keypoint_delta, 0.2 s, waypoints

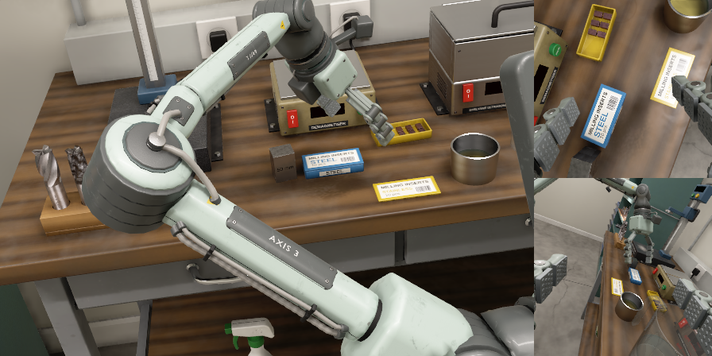R 434 406 748, -100 7 5, 3 -19 98, 116. L 82 530 873, 39 87 31, 60 2 -80, 105. Camera 627, -6 58 82, 99 11 0

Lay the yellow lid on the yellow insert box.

R500500500500500500500500500 L518501485503500526473500501
